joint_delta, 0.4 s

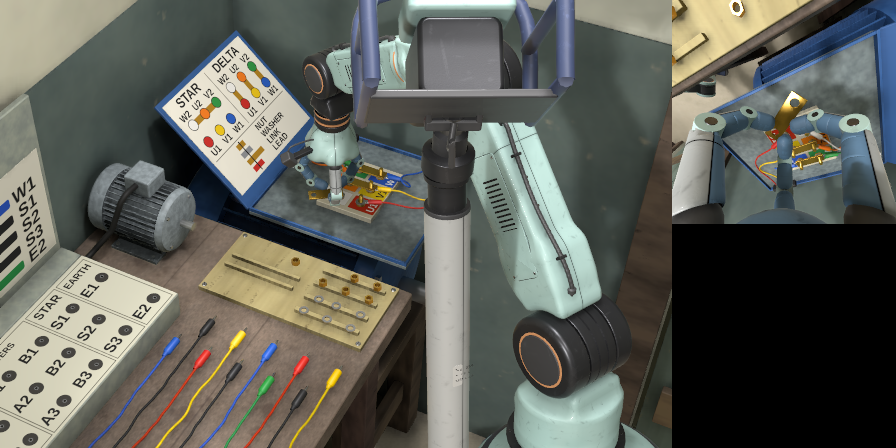R joints -14 27 86 -3 57 30, 512 128 74, -1 0 -100, 97 -25 -1, 18, tips 0 -20 133, 13 9 131, -13 9 131. Torso joints 166. Base. Camera -847 685 1344, 68 -28 -67, -37 -93 2

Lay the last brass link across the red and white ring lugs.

R556519485511484609485t500504498i499499499m501498499
